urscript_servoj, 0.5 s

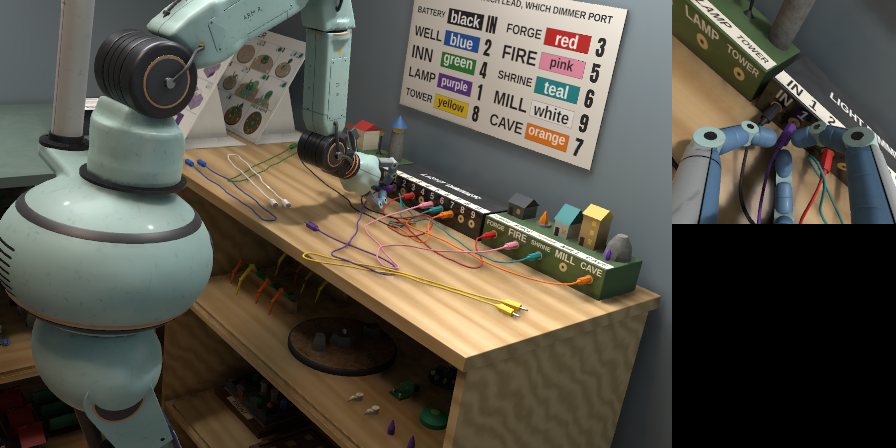R joints -12 51 119 -5 -58 85, 592 146 32, 85 25 -46, 32 -95 7, 18, tips 0 -17 133, 15 9 132, -14 8 133. Torso joints 311. Base. Camera -437 -1158 539, 54 77 -34, 84 -54 11
servoj([-0.2019, 0.8878, 2.0817, -0.0819, -1.0058, 1.4786])
rq_move(223)
set_thumb([0.000, -0.017, 0.133])
set_index([0.015, 0.009, 0.132])
set_middle([-0.014, 0.008, 0.133])
set_torso([0.311])
set_base([0.000, 0.000, 0.0000])

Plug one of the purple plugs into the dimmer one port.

servoj([-0.2003, 0.8906, 2.0846, -0.0894, -1.0140, 1.4779])
rq_move(241)
set_thumb([0.000, -0.012, 0.133])
set_index([0.011, 0.007, 0.132])
set_middle([-0.010, 0.006, 0.133])
set_base([0.000, 0.000, 0.0003])
